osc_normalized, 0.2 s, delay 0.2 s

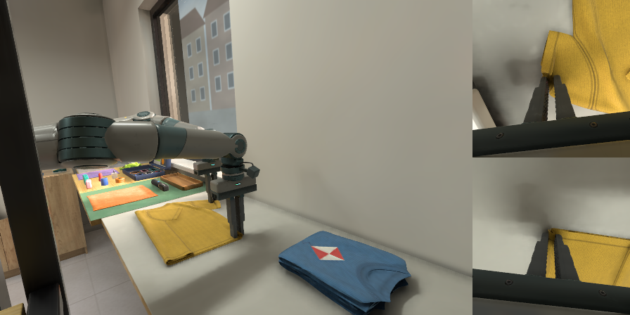R 788 -252 14, 0 0 -100, -94 -34 0, 12. L 757 67 14, 1 0 -100, -94 -34 -1, 11. Base. Camera 657 -916 353, 21 96 -17, 97 -22 -6

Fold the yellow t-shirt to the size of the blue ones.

[-0.014, -0.007, 0.000, 0.000, 0.000, 0.000, 0.94, -0.008, -0.001, 0.006, 0.001, 0.004, 0.001, 0.96, 0.000, 0.000, 0.000]
